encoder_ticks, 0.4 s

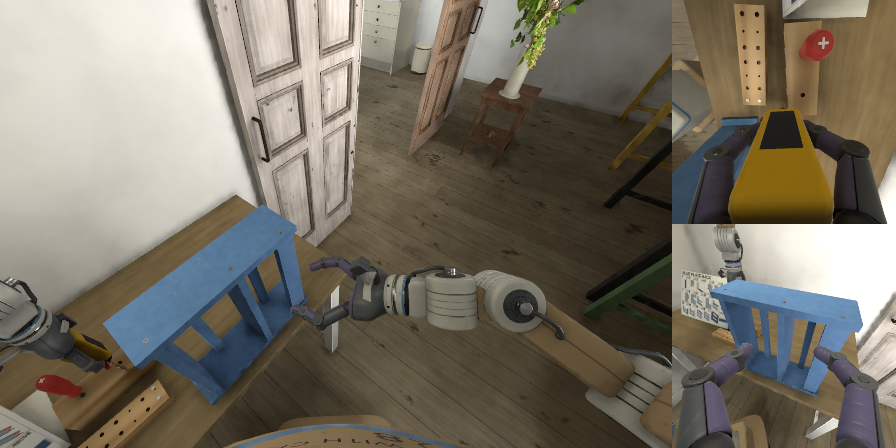R joints 21 26 -46 120 -39 -24 135, 332 41 377, 31 88 -37, 94 -33 0, 71, tips 0 -44 146, 0 43 146. L joints 86 73 -122 99 -55 -7 -15, 282 497 214, 0 0 -100, 63 78 0, 35, tips 0 25 145, 0 -26 146. Torso joints 747. Base. Camera 93 1 815, 66 -3 -75, -4 -100 0
2287,2349,1524,3408,1606,1770,3579,71,0,-44,146,0,43,146,3026,2880,661,3170,1427,1972,1878,35,0,25,145,0,-26,146,747,0,0,2048

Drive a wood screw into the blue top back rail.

2287,2347,1523,3406,1606,1769,3579,71,0,-45,145,0,43,146,2977,2868,666,3302,1448,1877,1979,20,0,-11,126,0,26,113,748,0,0,2048
